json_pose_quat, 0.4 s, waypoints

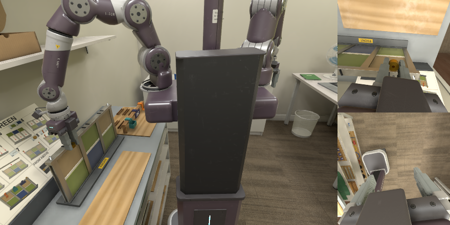R 295 -355 333, 0 0 -100, 0 -100 0, 94. L -81 519 268, 1 0 -100, -96 27 -1, 24. Base. Camera -637 115 683, 88 4 -47, 2 -100 -5
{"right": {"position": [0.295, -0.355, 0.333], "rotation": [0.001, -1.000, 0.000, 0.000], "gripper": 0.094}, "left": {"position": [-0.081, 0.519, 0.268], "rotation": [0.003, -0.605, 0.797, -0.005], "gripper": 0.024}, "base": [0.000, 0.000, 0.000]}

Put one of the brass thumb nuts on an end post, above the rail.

{"right": {"rotation": [0.000, -1.000, 0.000, 0.001]}, "left": {"position": [-0.134, 0.561, 0.294], "rotation": [-0.002, -0.726, 0.688, -0.002], "gripper": 0.017}}
